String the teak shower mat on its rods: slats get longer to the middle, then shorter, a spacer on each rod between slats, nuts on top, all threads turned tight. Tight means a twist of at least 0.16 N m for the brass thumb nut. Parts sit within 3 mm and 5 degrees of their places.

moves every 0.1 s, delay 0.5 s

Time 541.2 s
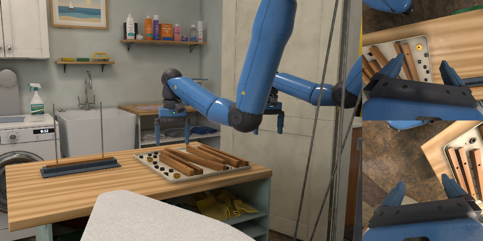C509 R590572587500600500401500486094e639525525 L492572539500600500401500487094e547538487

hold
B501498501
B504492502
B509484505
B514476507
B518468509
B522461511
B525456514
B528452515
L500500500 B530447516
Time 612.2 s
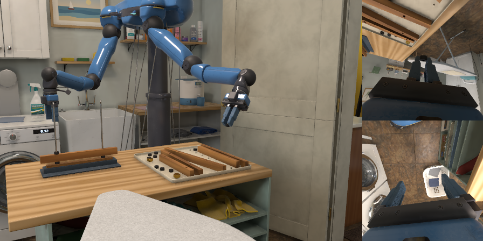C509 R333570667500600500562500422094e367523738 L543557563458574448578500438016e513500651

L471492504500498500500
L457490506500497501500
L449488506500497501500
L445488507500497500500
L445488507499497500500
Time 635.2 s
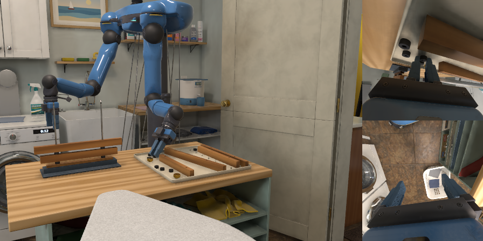C509 R333579667500600500562500422094e367533738 L468601606458574448578500438017e460549709

L478457479
L474461474500499500500
L471464471
L469467469500499500500
L468469468500498500500
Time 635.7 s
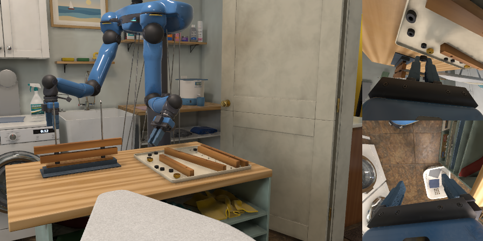C509 R333579667500600500562500422094e367533738 L466584604459575448578500438017e460549709

L468470468
L467470469500498500500
L467470469501497500500
L467470470501497500500
L466471471500496500500
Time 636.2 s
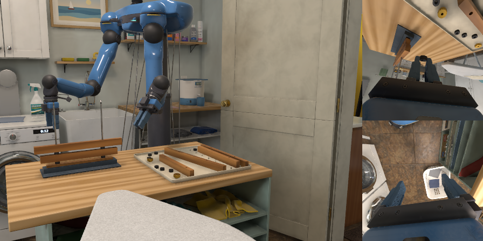C509 R333579667500600500562500422094e367533738 L452563590461575447580500440017e463548695

L464472472500495500500
L459475477500495500500
L455478482500494500500
L452482487499494500500
L450484491499494500500
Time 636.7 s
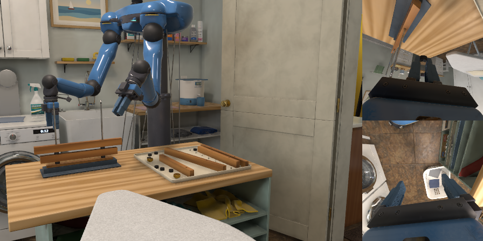C509 R333579667500600500562500422094e367533738 L434547572463576446583500444017e460543673

L448487493499494501500
L448488494499495501500
L452491495498495501500
L456493496498495501500
L468497498
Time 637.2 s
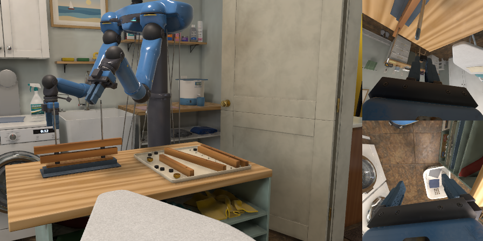C509 R333579667500600500562500422094e367533738 L410534560470576443588500453017e447534658

L482501499500499500500
L493504500500499500500
L499504500
L501503500
hold
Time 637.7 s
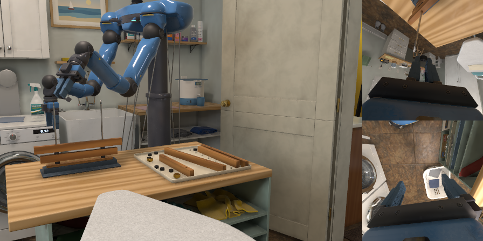C509 R333579667500600500562500422094e367533738 L383529557475575438593500463017e432526653

hold
hold
L500503501
L501506501
L501507500
